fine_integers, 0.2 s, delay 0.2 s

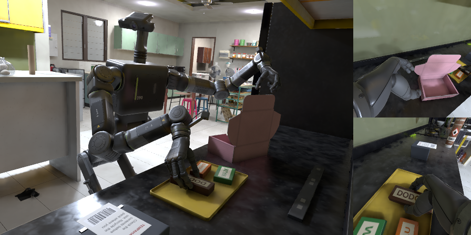R 606 -241 24, 52 10 -85, 20 -98 0, 46, tips 15 15 125, 24 76 126, 6 76 126, -10 40 66, -22 39 60. L 538 367 282, -4 -67 -74, -100 5 0, 60, tips 15 -9 124, 24 -84 126, 6 -84 125, -10 -40 66, -21 -39 60. Base. Camera 1000 -776 371, -65 73 -23, 73 68 8
60585,-24060,2401,-29576,-2961,-8428,4580,1531,1499,12463,2375,7582,12568,632,7577,12573,-1009,3979,6597,-2152,3903,5970,53755,36706,28155,17400,-18320,6681,5994,1507,-929,12440,2360,-8412,12559,576,-8435,12534,-1008,-4030,6583,-2142,-3900,5978,0,0,0

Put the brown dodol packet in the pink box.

60260,-23493,6484,-29468,-3202,-8395,2971,1565,2701,12290,2326,7148,12460,632,7147,12366,-1009,3979,6297,-2052,3903,5670,53769,36664,28160,17404,-18326,6672,5993,1523,-880,12437,2354,-8370,12558,578,-8445,12533,-1013,-4036,6564,-2110,-3937,5968,6,-2,0
